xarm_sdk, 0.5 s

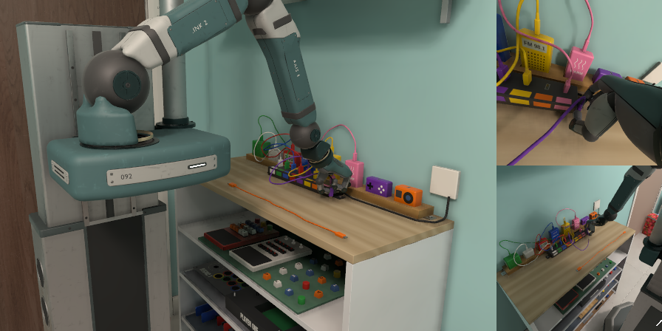R 37 596 12, -31 14 -94, 42 91 0, 2, tips 17 34 106, 19 57 108, 6 44 65. Base. Camera 817 -266 376, -78 58 -24, 59 81 1
arm.set_servo_cartesian([37.4, 595.8, 11.9, -179.8, -19.8, 155.0])
arm.set_gripper_position(18)
arm.move_thumb(17.0, 33.8, 106.3)
arm.move_index(18.7, 57.4, 107.8)
arm.move_middle(6.4, 44.4, 64.8)
base.move(0.0, 0.0, 0.0)

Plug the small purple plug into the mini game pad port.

arm.set_servo_cartesian([41.2, 596.0, 10.4, -179.9, -15.1, 160.2])
arm.set_gripper_position(0)
arm.move_thumb(18.4, 35.8, 106.3)
arm.move_index(18.7, 54.1, 106.2)
arm.move_middle(6.4, 44.3, 65.3)
base.move(-0.1, 0.0, 0.0)
